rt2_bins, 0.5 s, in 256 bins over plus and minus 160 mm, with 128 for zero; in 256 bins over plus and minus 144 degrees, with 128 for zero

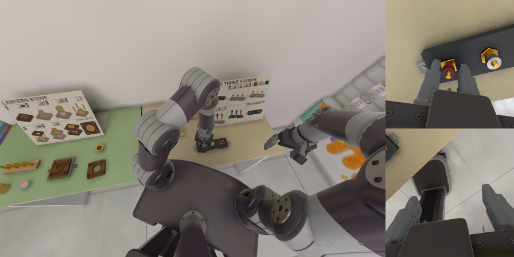R 303 -256 276, 1 1 -100, 0 -100 -1, 94. L 322 66 44, 1 0 -100, 5 -100 0, 29. Base. Camera 4 21 782, 47 17 -87, 33 -94 0

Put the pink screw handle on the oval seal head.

0 128 128 128 128 128 128 0 128 128 149 128 128 128 158 128 128 128
